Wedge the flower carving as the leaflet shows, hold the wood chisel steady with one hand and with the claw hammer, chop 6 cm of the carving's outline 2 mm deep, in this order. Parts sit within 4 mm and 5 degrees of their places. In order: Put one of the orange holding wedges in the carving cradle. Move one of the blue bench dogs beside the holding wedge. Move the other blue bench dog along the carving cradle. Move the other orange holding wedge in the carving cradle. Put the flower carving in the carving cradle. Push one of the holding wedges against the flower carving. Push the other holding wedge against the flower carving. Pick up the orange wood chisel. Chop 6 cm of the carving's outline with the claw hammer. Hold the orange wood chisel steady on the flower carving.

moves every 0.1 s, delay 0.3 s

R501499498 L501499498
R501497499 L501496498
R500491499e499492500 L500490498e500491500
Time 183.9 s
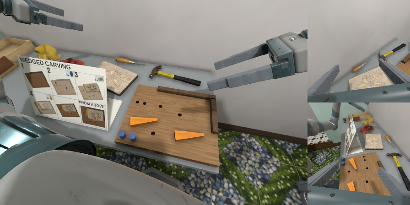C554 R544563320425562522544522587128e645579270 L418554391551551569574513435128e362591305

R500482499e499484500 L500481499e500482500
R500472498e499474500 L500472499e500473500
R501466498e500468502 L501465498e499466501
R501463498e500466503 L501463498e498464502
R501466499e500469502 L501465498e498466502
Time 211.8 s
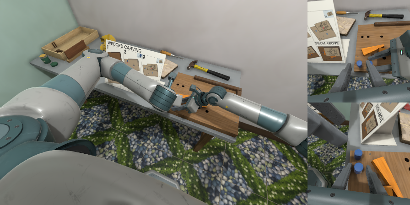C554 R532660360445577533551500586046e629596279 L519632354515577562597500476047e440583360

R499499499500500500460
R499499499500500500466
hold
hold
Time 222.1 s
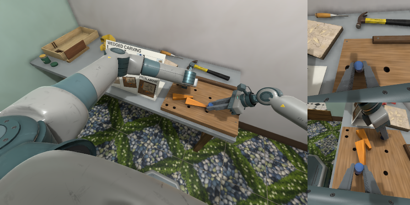C554 R580651354445577533551500586027e651585254 L552660407515578561597500477027e461582360

R499498499
hold
hold
hold
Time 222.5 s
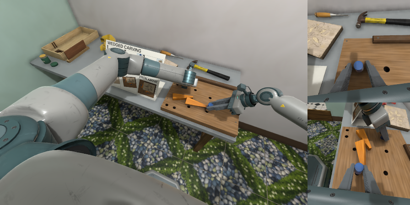C554 R580651353445577533551500586027e651585254 L552660407515578561597500477046e461582360

L499496498
L498491497
L497482493e498488504
L496471489500501500500
L495466485499505501500
L494466483498511503500
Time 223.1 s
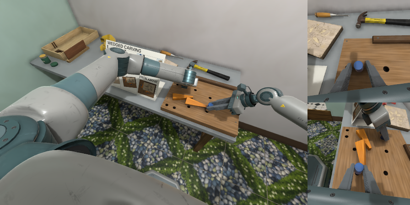C554 R580651353445577533551500586027e651585254 L552658406515578561597500477046e460581360

L494472482497518504503
L494478481496525505500
L493484480496529506500
L492486480495532507500e471474505
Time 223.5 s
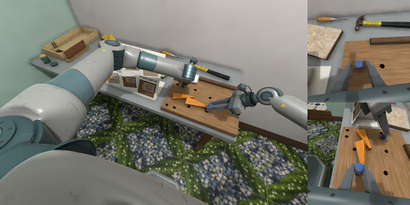C554 R580651353445577533551500586027e651585254 L550647400520580557594502465049e455573362

L492488479495533507503e475473504
L492487479495534507500
L492488479494534507500
L492487479494534507500
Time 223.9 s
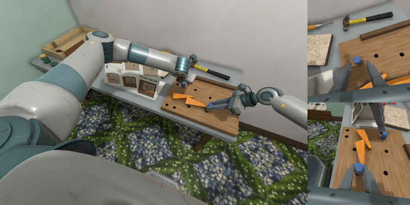C554 R580651353445577533551500586027e651585254 L549643395530583546579506439052e446565364

L491487479494533507503
L491487478494533506500
L490487478495534506500
L490487478495534507500
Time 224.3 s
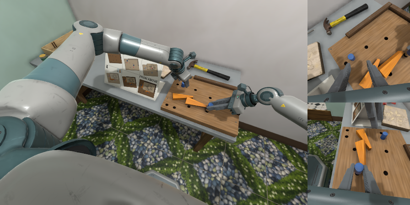C554 R580651353445577533551500586027e651585254 L546640389537588528551506414055e439557364

L489490479495533507503
L490495481495531506500
L493506484496525505500e508501501
Re499500502 L497519489e510510501
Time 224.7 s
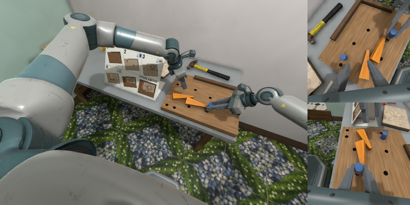C554 R580651353445577533551500586027e651585254 L543636381537593507512503401058e436553364

L499523494499508502500
L500517497
hold
L500502499500500500500
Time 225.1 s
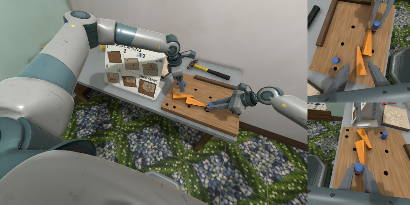C554 R580651354445577533551500586027e651585254 L542641378534594498494500400058e438554364

L499500499
hold
L499500499
R499498499501503500500 L499503499
R499498499501505500500 L500508499500500500494
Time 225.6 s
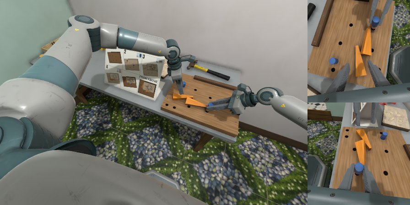C554 R580651353445577533551500586027e651584254 L542643378534594498494500400058e439556364

R500499499500511500500 L500517499
R501499500500515500500 L501525499
R500500500500519500500 L501530499500499500500
R500499500500520500500 L502530498
R499499499500521500500 L503525499
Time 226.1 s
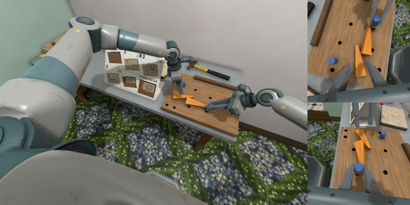C554 R580651354447577537557500582027e652584252 L542646378534594498494500400052e439558364

R500498499500520500500 L503521498500500499497
R500498499500516500500 L504518499500500499497
R500498500501512500500 L504516499
R500498500 L503512499
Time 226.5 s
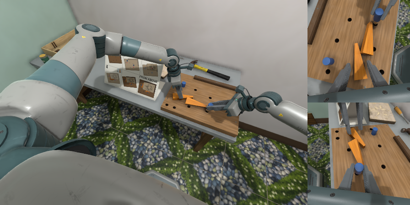C554 R580651354457577547574500568027e653585250 L543655378534594498495500400052e442564364

L502508499501500500500
hold
L500502499501500500489
R499498499 L499500499
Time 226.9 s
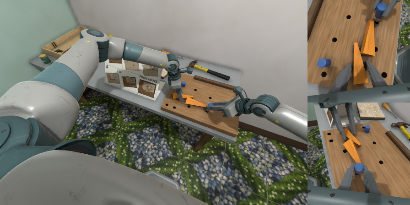C554 R581651354463577553582500557027e653587248 L545661378534594498494499400049e443567363

L499499499500500500488
L499499499
hold
hold
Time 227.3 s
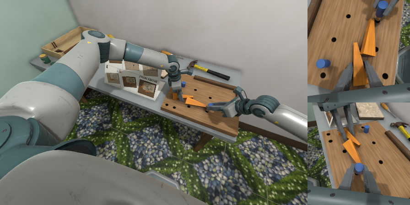C554 R581651354463577553582500557027e653587248 L545661378534594498494500400035e443567364

hold
L499499501
L499498503
L500495506
L500490507
L500481504500498500500e503487502
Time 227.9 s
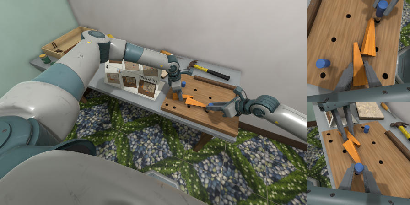C554 R581651354463577553582500557027e653587248 L545661378534594498494500400035e443567364

L499474499500495500500e498483502
L497476492500487500500
L495484485500480500500
L494492481500473500500
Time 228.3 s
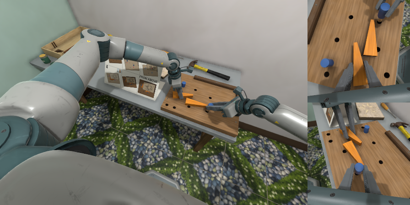C554 R581651354463577553582500557027e653587248 L545656380534594499497500400035e443564364

L493496478500470500500
L493498478500468500500
L492498477500467500500
L492499477500467500500
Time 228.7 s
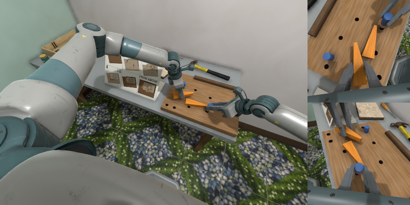C554 R581651354463577553582500557027e653587248 L544654375533594507521500402035e441561364

L492499477500467500500e510510499
L492499477500467500500e513511499
L492499477500467500500e516511499
L492501477500468500500e516513499
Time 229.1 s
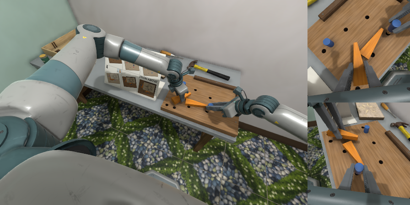C554 R581652354463577553582500557027e653587248 L541654367527594520558500418035e442563364

L492503479500471500500e516516498
L494507485500479500500e513514498
L496511491
L497511495
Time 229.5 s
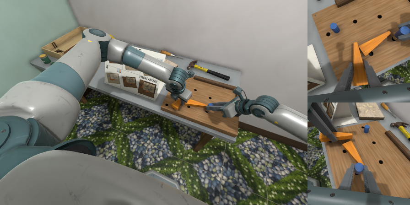C554 R581651354463577553582500557027e653587249 L539654361519594528582500442035e446567364

hold
L499502499
hold
hold
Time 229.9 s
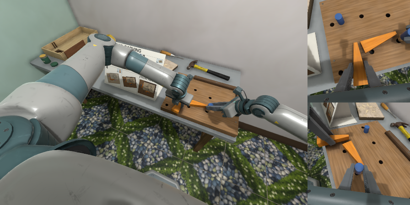C554 R581651354463577553582500557027e653587248 L538658359517594529586500448035e448570363

R499502499 L499501499
R499506499 L499504500
R499510499 L499507500
R499512499 L499509500
R499512499 L499508500
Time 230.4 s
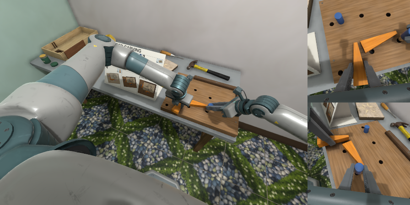C554 R581653354463577553582500557027e652587248 L538658359517594529585500448035e448571363

R500513499 L500506500501500499500
R500513500 L500503500
R500511500 L500501500500500499515
R499508499 L499500499500500500500
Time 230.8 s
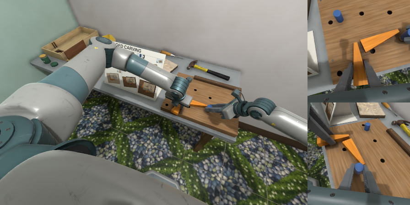C554 R581657354463577553582500557027e652589248 L538661359517594529585500448035e448573363

R499505499
hold
L499499499
L499494499
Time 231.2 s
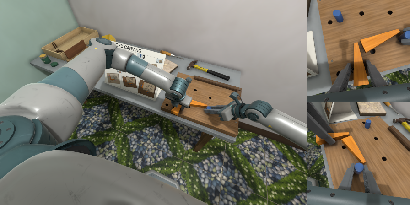C554 R581660354463576553582500557027e651591248 L538662360518594529585500448050e448573363

L499488499
L498476499
L497464500501500499511e495478504
L493451507503501498500e487469505
Re500497504 L488443514505502497515e477462505
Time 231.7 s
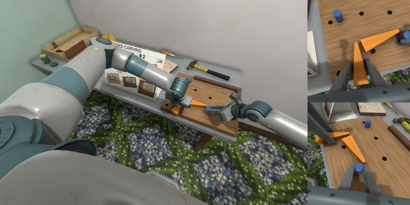C554 R581660354463576553582500557027e651591248 L538659359518594529585500448050e448572363

L483436524507502495500e466460503
L480432529508503494513e460460500
L479429533509503494500e455460498
Re499500502 L478428534509503494513e454462495
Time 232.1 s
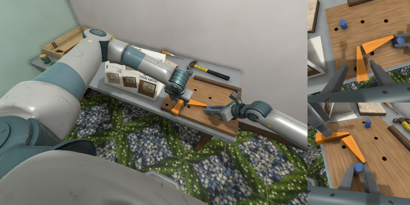C554 R581660354463576553582500557027e651591249 L536645362520592532585500447073e442561365

L479428533509503493500e453464492
L478428533509503493514e453466489
L479428533510504493500e454468487
L479429533510504493511e456471485
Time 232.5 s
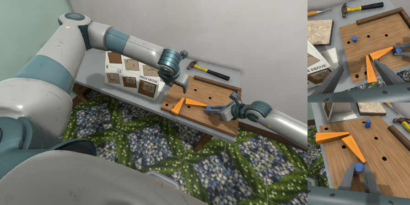C554 R581660354463576553582500557027e651590249 L529620373528587541583499444099e427549363

L480431531509503494500
L481436529509503494504
L484449523507502495500
L489463516505502496500
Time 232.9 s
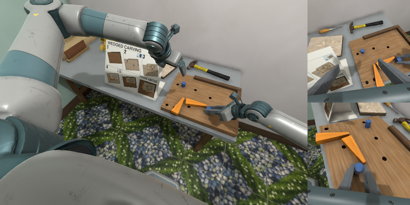C554 R581660354463576553582500557027e652590249 L522598384537580548580499440124e413539358

L493479509503501498500
hold
hold
hold
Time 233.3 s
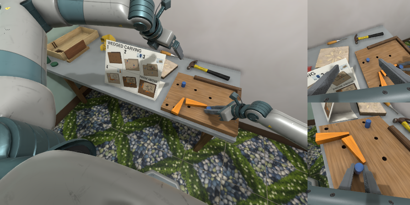C554 R581660354463576553582499557027e652590249 L518585390541575552579499439128e405535355

L500499499
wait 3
L501500499
hold
hold
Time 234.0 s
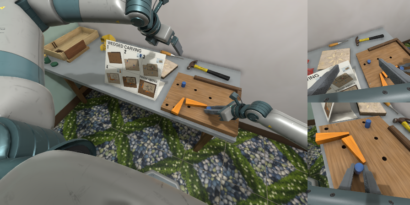C554 R581660354463576553582500557027e652590249 L518584391541574553579500438128e405535354

L500499499
hold
hold
R500499499
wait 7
R500499499500500500519
hold
hold
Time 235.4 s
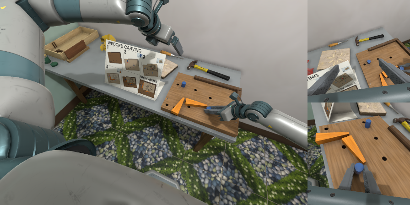C554 R581660354463576553582500557027e652590248 L518584391541574553579500438128e405535354

R499499499
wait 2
R499498499
R501495498
R502488496
R505476491
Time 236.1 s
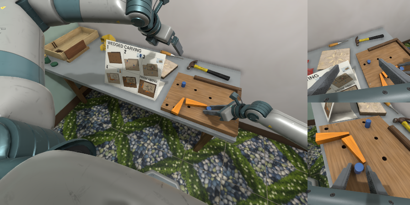C554 R581660354463577553582500557046e652590249 L518584391541574553579500438128e405535354

R511466487500501500512
R525461480499505500500
R540460475500510500527
R557462469500515500500e522472450
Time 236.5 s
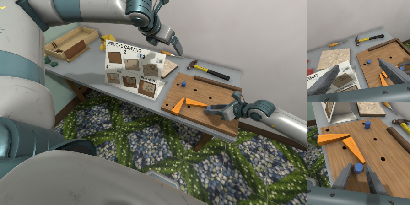C554 R583653351464576553582500557058e654587246 L518584391541574553579500438128e405535354

R567464465500518500516e521470443
R573465464500520500500e518470440
R575466463500521500517e514470439
R576466463500521500500e510470441
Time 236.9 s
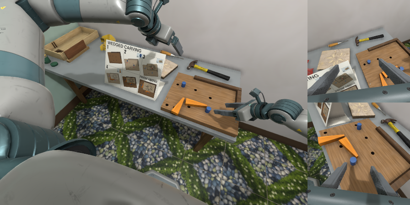C554 R601641342473577558590500543091e660579232 L518584391541574553579500438128e405535355

R576466463500521500515e507469442
R573467464500521500500
R567469466500519500505
R553476473500515500500
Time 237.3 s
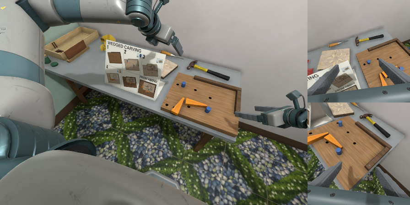C554 R622632333485577563597500524123e665569213 L518584391541574553579500438128e405535355

R537483480500511500500
R521490489
hold
hold
